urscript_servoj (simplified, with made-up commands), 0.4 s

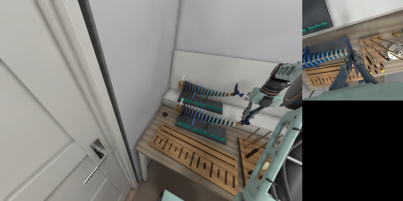R joints 12 39 -4 69 2 71 -15, 609 -145 226, 0 -1 -100, 0 -100 1, 7. Torso joints 353. Base. Camera -4 173 699, 69 34 -64, 44 -90 0
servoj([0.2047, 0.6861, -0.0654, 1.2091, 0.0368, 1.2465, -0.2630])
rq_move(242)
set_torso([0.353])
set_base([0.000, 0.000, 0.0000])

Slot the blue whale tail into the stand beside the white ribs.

servoj([0.2068, 0.6999, -0.0632, 1.2470, 0.0399, 1.1942, -0.2664])
rq_move(255)
set_base([0.000, 0.000, -0.0003])
